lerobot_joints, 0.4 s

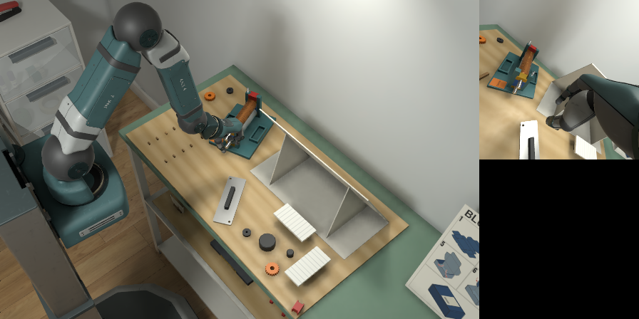R joints -1 35 135 -30 0, 503 23 186, 4 0 -100, 100 2 4, 18, tips 15 23 125, 15 70 126, 6 43 74. Torso joints 855. Base. Camera -48 -895 1467, 33 52 -78, 83 -56 -2
{"j1.pos": -1.0, "j2.pos": 35.4, "j3.pos": 135.1, "j4.pos": -29.6, "j5.pos": -0.2, "grip.pos": 19, "thumb_x.pos": 14.9, "thumb_y.pos": 23.3, "thumb_z.pos": 124.7, "index_x.pos": 15.4, "index_y.pos": 70.1, "index_z.pos": 125.8, "middle_x.pos": 6.2, "middle_y.pos": 43.4, "middle_z.pos": 74.1, "t1.pos": 854.6, "forward.pos": 0.0, "left.pos": 0.0, "turn_left.pos": 0.0}

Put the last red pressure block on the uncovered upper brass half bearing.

{"j1.pos": 12.1, "j2.pos": 33.3, "j3.pos": 142.6, "j4.pos": -34.5, "j5.pos": 3.9, "grip.pos": 19, "thumb_x.pos": 15.0, "thumb_y.pos": 22.8, "thumb_z.pos": 124.6, "index_x.pos": 15.3, "index_y.pos": 70.2, "index_z.pos": 125.8, "middle_x.pos": 6.1, "middle_y.pos": 43.5, "middle_z.pos": 74.3, "t1.pos": 854.6, "forward.pos": 0.0, "left.pos": 0.0, "turn_left.pos": 0.0}
